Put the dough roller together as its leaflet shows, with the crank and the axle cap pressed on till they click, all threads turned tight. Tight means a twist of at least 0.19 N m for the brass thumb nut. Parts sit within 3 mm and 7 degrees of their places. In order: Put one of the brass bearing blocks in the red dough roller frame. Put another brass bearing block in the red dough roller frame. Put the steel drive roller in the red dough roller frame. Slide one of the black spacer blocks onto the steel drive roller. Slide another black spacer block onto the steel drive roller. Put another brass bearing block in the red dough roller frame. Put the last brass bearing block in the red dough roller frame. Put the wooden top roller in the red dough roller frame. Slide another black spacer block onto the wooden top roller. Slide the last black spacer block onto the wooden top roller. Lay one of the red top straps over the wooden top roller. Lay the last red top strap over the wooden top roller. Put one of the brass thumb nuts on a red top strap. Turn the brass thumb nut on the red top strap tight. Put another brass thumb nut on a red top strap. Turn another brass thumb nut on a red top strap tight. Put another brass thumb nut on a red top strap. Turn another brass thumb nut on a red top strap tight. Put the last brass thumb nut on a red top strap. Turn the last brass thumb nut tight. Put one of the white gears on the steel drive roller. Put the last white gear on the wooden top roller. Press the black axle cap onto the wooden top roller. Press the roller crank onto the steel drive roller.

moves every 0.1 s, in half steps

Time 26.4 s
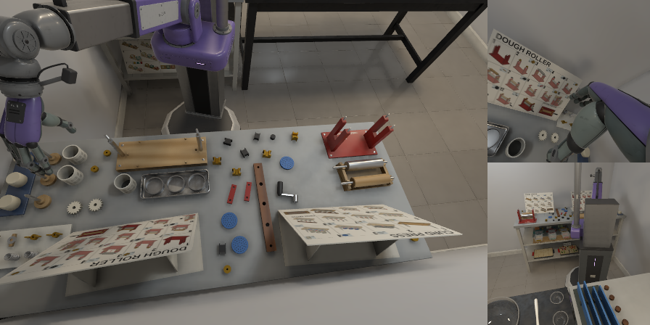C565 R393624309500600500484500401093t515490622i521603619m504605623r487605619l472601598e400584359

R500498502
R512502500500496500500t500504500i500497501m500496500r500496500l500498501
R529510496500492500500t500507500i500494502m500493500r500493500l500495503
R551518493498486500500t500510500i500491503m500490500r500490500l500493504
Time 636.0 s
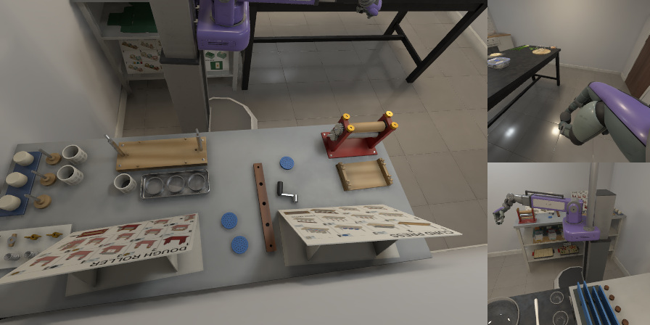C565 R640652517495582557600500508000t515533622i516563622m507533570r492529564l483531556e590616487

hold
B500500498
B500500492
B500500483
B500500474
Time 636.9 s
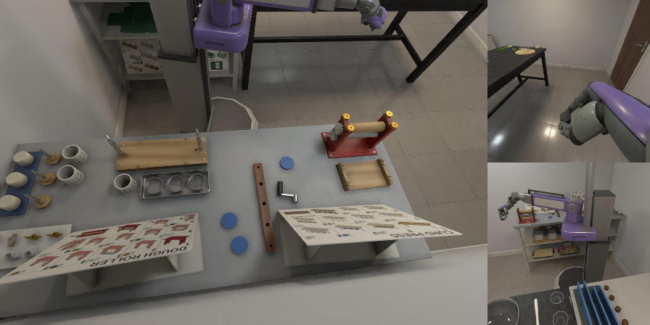C565 R640652492504582557600500493000t515533622i516563622m507533570r492529564l483531556e586616470

B500500435
B500500430
B500500425
B500500421
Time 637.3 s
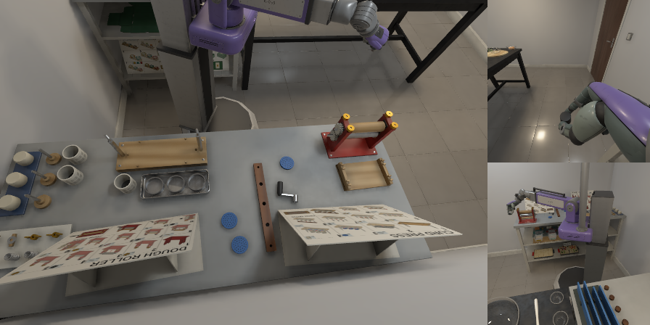C565 R634652459515582555596500473000t515533622i516563622m507533570r492529564l483531556e577616448

B500500418
B500500418
B500500417
B500500417
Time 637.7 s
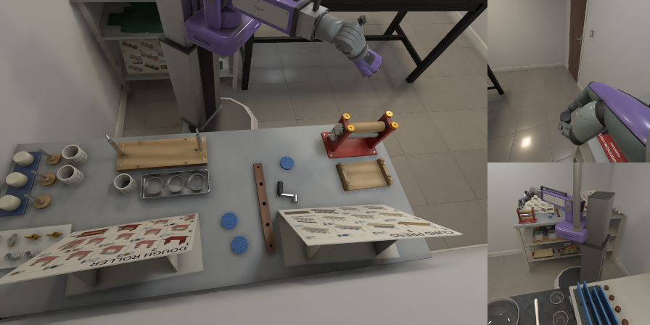C565 R619652421528582550587500450000t515533622i516563622m507533570r492529564l483531556e561616424

B500500417
B500500420
B500500424
B500500428
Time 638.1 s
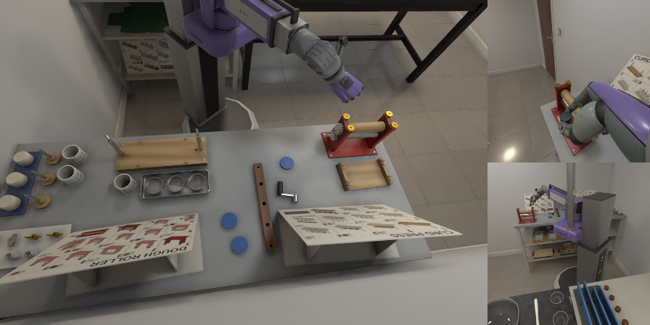C565 R595652389539582542572500431000t515533622i516563622m507533570r492529564l483531556e539616405

B500500435
B500500442
B500500447
B500500455
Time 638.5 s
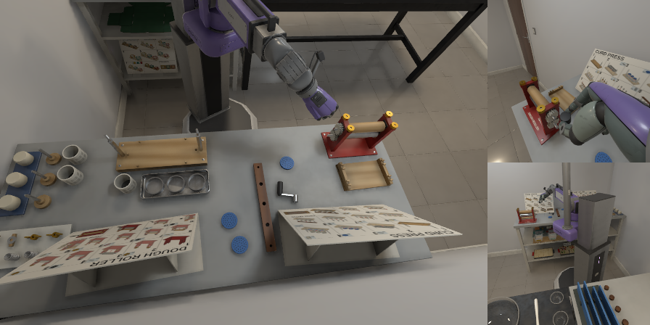C565 R573652369546582534559500419000t515533622i516563622m507533570r492529564l483531556e521616395

B500500464
B500500473
B500500481
B500500491
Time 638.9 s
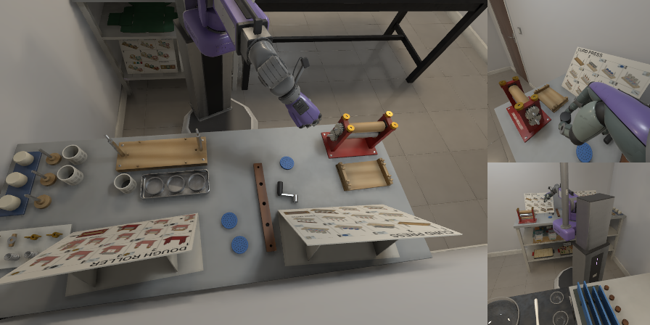C565 R561652360549582530552500414000t515533622i516563622m507533570r492529564l483531556e512616391

hold
hold
R501520504
R505544507
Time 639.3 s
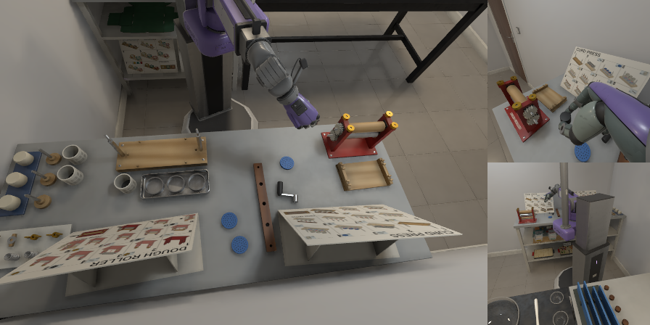C565 R561654360549582530551500414000t515533622i516563622m507533570r492529564l483531556e511617391

R511568510500498500500
R515584512
R516600514
R516608514498498500500
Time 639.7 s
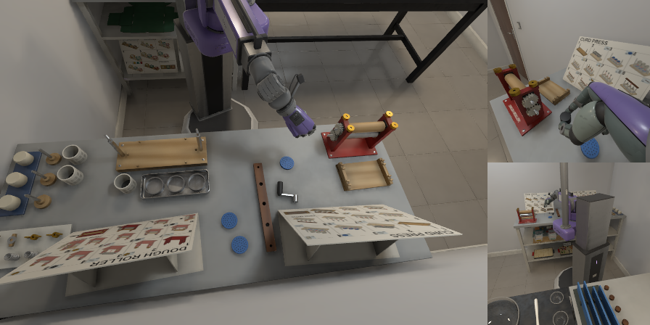C565 R564671363549582531552501415000t515533622i516563622m507533570r492529564l483531556e514631393

R516610514
R516606514
R516594514500498502500
R513578512
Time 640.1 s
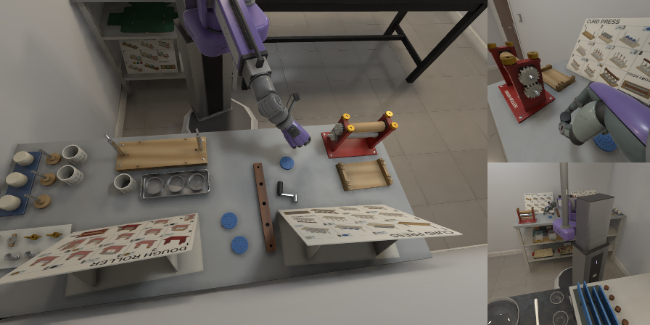C565 R568693365548582531554500416000t515533622i516563622m507533570r492529564l483531556e517649395

R509560509
R505540507
R501520504500500500500
hold
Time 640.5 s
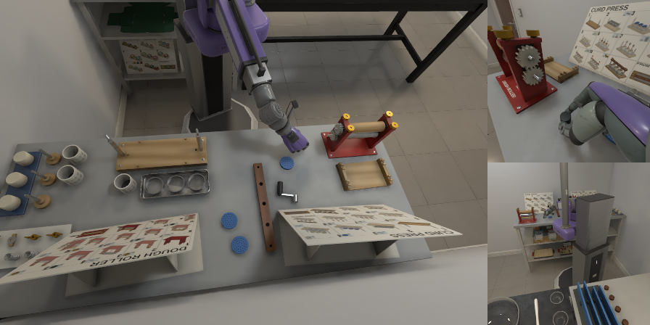C565 R569703367548582531554500416000t515533622i516563622m507533570r492529564l483531556e518657395

hold
hold
hold
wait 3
R496510501
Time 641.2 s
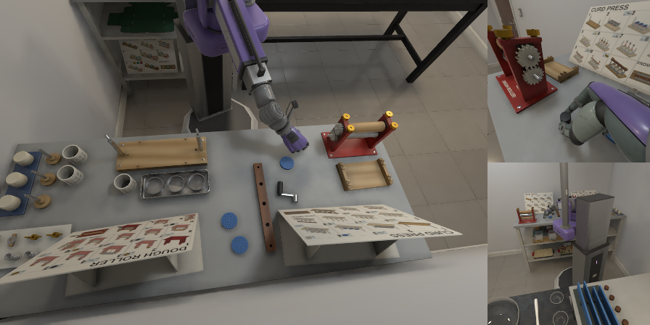C565 R569703367548582531554500416000t515533622i516563622m507533570r492529564l483531556e518657395

R496522501
R498526500
R500522500
R498512500
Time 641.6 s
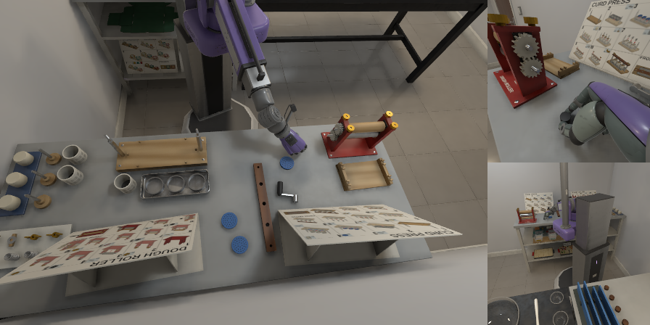C565 R569708367548582531554500416000t515533622i516563622m507533570r492529564l483531556e518661395

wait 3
R500498500t500506498i501493499
Rt501500500i500501500r500501500
Rt500499500r500501500
Ri500501500r500500499
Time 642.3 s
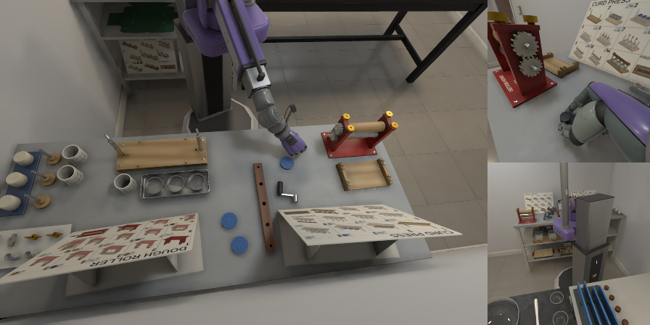C565 R569708367548582531554500416003t515531622i515565623m507533570r493530565l483531556e518662395

Ri500501500r500499500
R498498502t500499500
R496496501t500495499i499505500m500500501l500500501
R496494499t500490499i500508500m500502505r499500504l499500502
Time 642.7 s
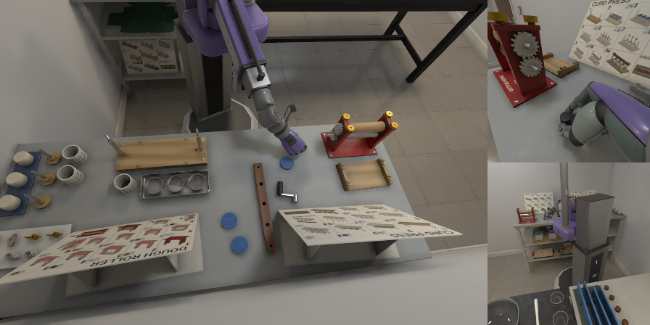C565 R569708367548582531554500416005t515529622i515567623m507533570r493529565l483531557e518661395

R494486497t500490500i500509500m500501510r499502509l499500508
R491478495m499502512l500500508
R483464494i500502500r499502507l500501509
R475456491m500501503r500501504l500502507
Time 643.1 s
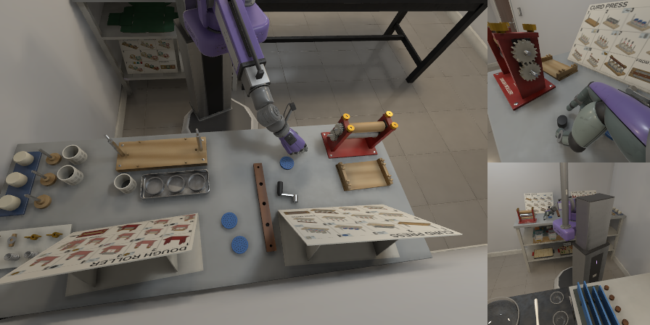C565 R567704366548582531554500416020t515520622i515575623m506535583r492531575l483531566e517658394

R469458492m500501503
R469466494m500501503r500500501
R480480497
hold
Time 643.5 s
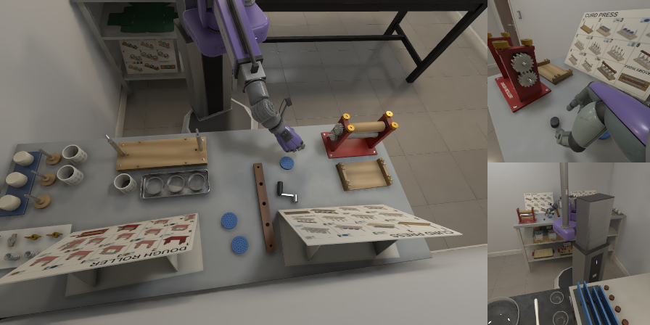C565 R562697365548582531554500416021t515519622i515575623m506536586r492531578l482532570e512652394

Rt500501500l500500501
Rm500500501
hold
Rt500499500i500502500
Rt500493502i501509500m499506511
Rt500482502i504518498m498520526
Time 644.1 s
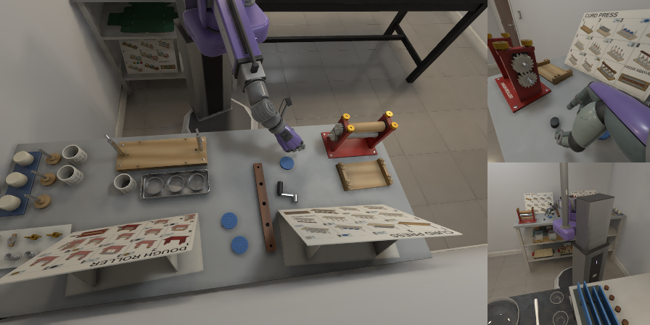C565 R562697364548582531554500416030t515516623i516581623m506539594r491531578l482532570e512652394

Rt500476500i507523497m499547533
Rt500478498i506519496m501555523
Ri505511497m502546509
Rm502525501
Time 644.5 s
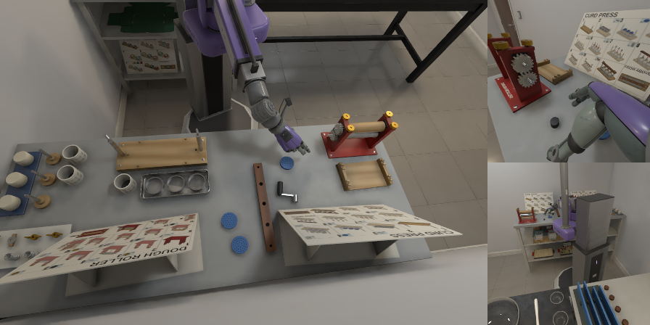C565 R562697364548582531554500416093t515491622i523603619m506599623r491531578l482532570e512652394

hold
hold
R502496502494492503500t500505500i500497501m500496499
R507494505487484508500t500508500i500494502m500492499
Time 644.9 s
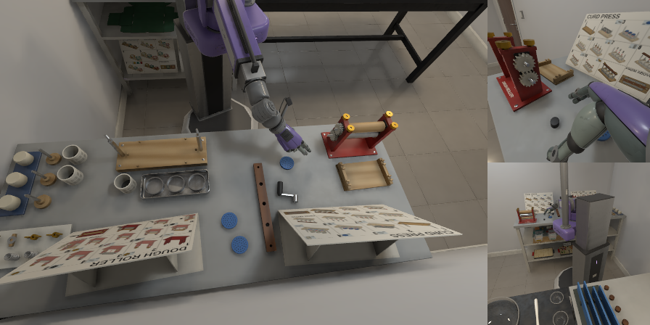C565 R562697365546584530557499418093t515493622i524602620m507602623r491531578l482532570e512652394

R513492506482476514500t500510500i500491503m500490500
R517490506477470517500t500510500i500490502m500490500
R519488507471460522500t500511500i500490502m500490500
R521486507466456526500t500511500i500490501m500489500
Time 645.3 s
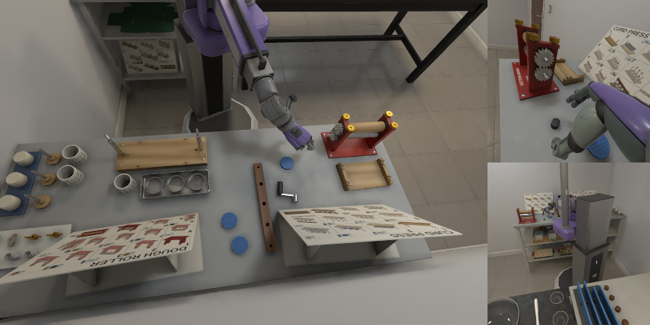C565 R566695366526594523576495435067t515507622i524589623m507589623r491531578l482532570e518648393

R521486507466454526500t500509500i500490500m500489500
R520488505469456522500t500507500i500490500m500489500
R516494502471460520500t500505500i500490500m500489500
R512498500476468517500t500505500i500494500m500495500
